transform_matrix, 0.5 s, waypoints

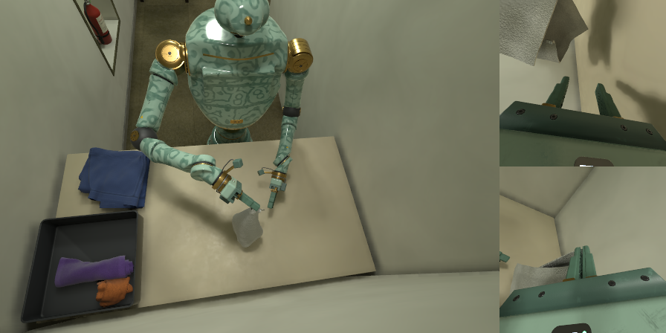R 605 1 400, 60 75 -27, 54 -13 83, 3. L 531 118 102, 86 -35 -37, -27 30 -91, 50. Base. Camera 812 -124 1186, -40 14 -90, 13 99 10
right matrix: -0.588 0.543 0.600 0.605 0.646 -0.130 0.752 0.001 0.486 0.830 -0.274 0.400; gripper: 0.003
left matrix: -0.433 -0.273 0.859 0.531 -0.887 0.301 -0.351 0.118 -0.163 -0.914 -0.372 0.102; gripper: 0.050
base: 0.000 0.000 0.000

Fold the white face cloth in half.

right matrix: -0.588 0.543 0.600 0.605 0.646 -0.131 0.752 0.001 0.486 0.830 -0.274 0.400; gripper: 0.000
